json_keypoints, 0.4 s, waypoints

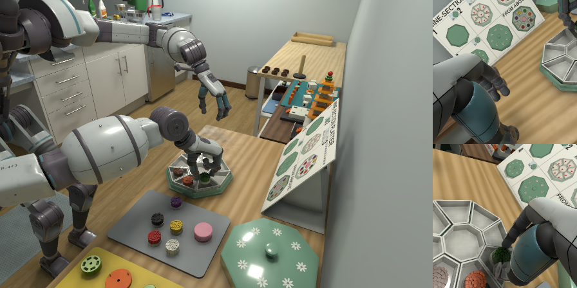R 789 58 72, 0 1 -100, 71 71 1, 17, tips 21 31 154, 23 83 155, 9 55 83. L 677 357 136, -1 0 -100, -98 17 1, 59, tips 21 -18 153, 33 -98 154, 9 -98 154. Base. Camera 1071 -577 647, -31 78 -55, 92 39 5
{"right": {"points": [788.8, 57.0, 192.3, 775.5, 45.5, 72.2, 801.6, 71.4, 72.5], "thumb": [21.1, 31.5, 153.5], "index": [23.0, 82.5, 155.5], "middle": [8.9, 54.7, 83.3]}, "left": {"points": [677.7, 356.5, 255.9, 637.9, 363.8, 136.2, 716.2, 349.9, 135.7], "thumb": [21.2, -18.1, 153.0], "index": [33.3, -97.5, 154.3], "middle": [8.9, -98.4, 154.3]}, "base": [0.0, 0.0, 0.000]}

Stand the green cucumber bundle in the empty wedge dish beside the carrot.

{"right": {"points": [789.5, 56.7, 174.9, 781.8, 50.8, 54.8, 796.9, 65.8, 55.0], "thumb": [22.3, 37.6, 152.6], "index": [23.7, 76.4, 154.3], "middle": [8.9, 54.1, 84.0]}, "left": {"points": [677.9, 356.5, 255.8, 637.9, 363.8, 136.0, 716.5, 349.9, 135.6], "thumb": [21.3, -17.8, 153.1], "index": [33.3, -97.7, 154.3], "middle": [8.9, -98.5, 154.3]}, "base": [0.2, 0.0, 0.000]}
